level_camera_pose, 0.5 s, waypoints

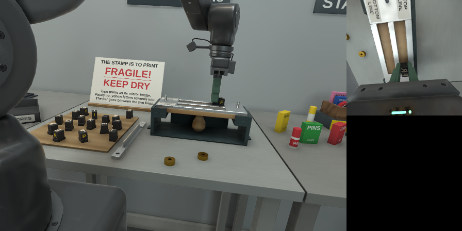R 138 141 648, -1 100 0, 15 0 99, 18. Base. Camera 251, 2 31 95, 100 -6 0
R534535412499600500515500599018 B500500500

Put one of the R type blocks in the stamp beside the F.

R535537412500600500515500599012
